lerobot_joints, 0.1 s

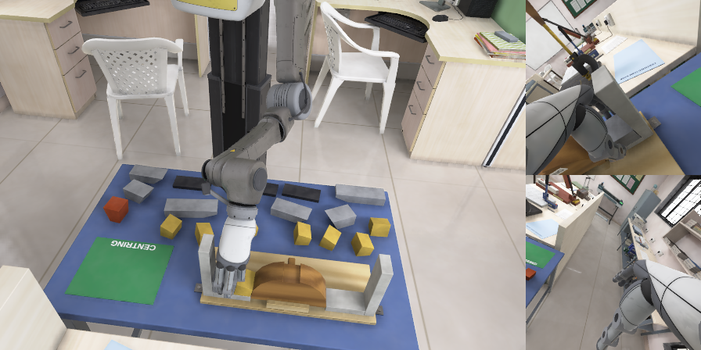R joints 44 106 -33 122 -93 60 -140, 488 -377 495, 0 0 -100, 100 0 0, 104, tips 9 -10 133, 25 112 135, 7 113 135, -11 113 131. L joints 24 18 -8 71 5 -59 30, 713 370 71, 1 -3 -100, -96 -29 0, 57, tips 13 -14 134, 26 -87 136, 7 -87 135, -11 -45 68. Torso joints 906. Base. Camera 1141 606 799, -70 -27 -66, -39 92 4
{"right_j1.pos": 43.6, "right_j2.pos": 106.4, "right_j3.pos": -32.6, "right_j4.pos": 122.0, "right_j5.pos": -93.2, "right_j6.pos": 60.2, "right_j7.pos": -139.6, "right_grip.pos": 100, "right_thumb_x.pos": 8.8, "right_thumb_y.pos": -10.0, "right_thumb_z.pos": 133.1, "right_index_x.pos": 24.9, "right_index_y.pos": 112.2, "right_index_z.pos": 134.9, "right_middle_x.pos": 6.5, "right_middle_y.pos": 112.7, "right_middle_z.pos": 135.3, "right_ring_x.pos": -11.4, "right_ring_y.pos": 113.1, "right_ring_z.pos": 131.3, "left_j1.pos": 23.8, "left_j2.pos": 17.5, "left_j3.pos": -7.6, "left_j4.pos": 71.4, "left_j5.pos": 4.8, "left_j6.pos": -58.6, "left_j7.pos": 30.1, "left_grip.pos": 55, "left_thumb_x.pos": 12.5, "left_thumb_y.pos": -13.9, "left_thumb_z.pos": 134.2, "left_index_x.pos": 26.2, "left_index_y.pos": -87.5, "left_index_z.pos": 135.6, "left_middle_x.pos": 7.4, "left_middle_y.pos": -87.0, "left_middle_z.pos": 135.5, "left_ring_x.pos": -11.1, "left_ring_y.pos": -44.8, "left_ring_z.pos": 67.8, "t1.pos": 906.4, "forward.pos": 0.0, "left.pos": 0.0, "turn_left.pos": 0.0}

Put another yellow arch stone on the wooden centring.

{"right_j1.pos": 43.6, "right_j2.pos": 106.4, "right_j3.pos": -32.6, "right_j4.pos": 122.0, "right_j5.pos": -93.2, "right_j6.pos": 60.2, "right_j7.pos": -139.6, "right_grip.pos": 100, "right_thumb_x.pos": 8.8, "right_thumb_y.pos": -9.9, "right_thumb_z.pos": 133.1, "right_index_x.pos": 24.9, "right_index_y.pos": 112.2, "right_index_z.pos": 134.9, "right_middle_x.pos": 6.5, "right_middle_y.pos": 112.7, "right_middle_z.pos": 135.4, "right_ring_x.pos": -11.4, "right_ring_y.pos": 113.0, "right_ring_z.pos": 131.4, "left_j1.pos": 23.7, "left_j2.pos": 18.6, "left_j3.pos": -7.6, "left_j4.pos": 74.2, "left_j5.pos": 6.8, "left_j6.pos": -60.7, "left_j7.pos": 28.1, "left_grip.pos": 54, "left_thumb_x.pos": 12.8, "left_thumb_y.pos": -14.3, "left_thumb_z.pos": 134.2, "left_index_x.pos": 25.3, "left_index_y.pos": -87.3, "left_index_z.pos": 135.6, "left_middle_x.pos": 6.4, "left_middle_y.pos": -87.4, "left_middle_z.pos": 135.5, "left_ring_x.pos": -11.1, "left_ring_y.pos": -43.8, "left_ring_z.pos": 70.4, "t1.pos": 906.4, "forward.pos": 0.1, "left.pos": 0.0, "turn_left.pos": 0.0}
